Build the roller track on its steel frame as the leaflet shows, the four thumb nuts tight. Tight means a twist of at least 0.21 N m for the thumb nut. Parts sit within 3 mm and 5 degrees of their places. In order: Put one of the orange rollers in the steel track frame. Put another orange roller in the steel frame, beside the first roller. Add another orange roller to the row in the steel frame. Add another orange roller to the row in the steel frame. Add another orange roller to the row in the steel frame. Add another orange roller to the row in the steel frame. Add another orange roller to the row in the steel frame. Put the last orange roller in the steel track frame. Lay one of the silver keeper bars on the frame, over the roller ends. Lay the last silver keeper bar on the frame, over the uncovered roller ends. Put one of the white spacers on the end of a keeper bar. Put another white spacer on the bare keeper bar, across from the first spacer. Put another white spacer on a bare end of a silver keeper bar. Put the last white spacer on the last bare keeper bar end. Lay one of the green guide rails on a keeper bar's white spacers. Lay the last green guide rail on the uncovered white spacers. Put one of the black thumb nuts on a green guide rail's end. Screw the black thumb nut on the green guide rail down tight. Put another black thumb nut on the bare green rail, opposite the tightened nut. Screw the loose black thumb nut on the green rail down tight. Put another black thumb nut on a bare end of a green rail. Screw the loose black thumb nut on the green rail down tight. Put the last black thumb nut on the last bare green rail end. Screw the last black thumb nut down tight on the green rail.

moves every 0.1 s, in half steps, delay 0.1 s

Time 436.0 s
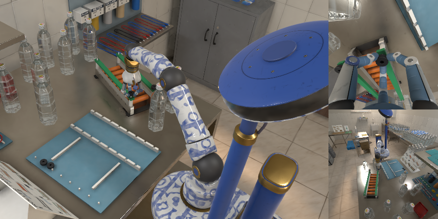C541 R484766578499600507404497526022t500479646i515508645m483509646e525688505

R500510502t500518491i486490492m516485489
R500512500t500521489i484489490m519483487
R500512500t500523487i481487488m521482485
R500500500t500524487i480487487m522482484
Rt500523487
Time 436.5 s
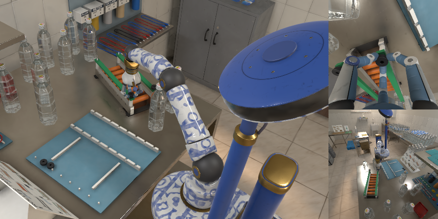C541 R484768578499600507404497526022t500479646i515508645m483509645e525688505

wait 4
Rt500518491i485490491m518486489
R500502502t500506498i495496498m506495497
Rt500499500i501500500m499500500
R500502500500498500500t500499500i501501500
R500500500500486500500t500499500i501501500m499501500
R501500502499468498500t500499500i502501500m498501500
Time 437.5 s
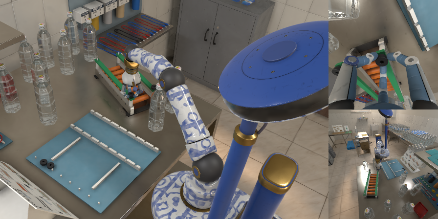C541 R484768578499600507403497526026t500477646i516509645m482510646e525688505

R501498502497446495500t500495500i506503500m495503500
R503498503497428495500t500494500i507504501m495503500
R501498502497418495500i506504501
R501496502497410495500t500499500
R501498502495414497500m499501501
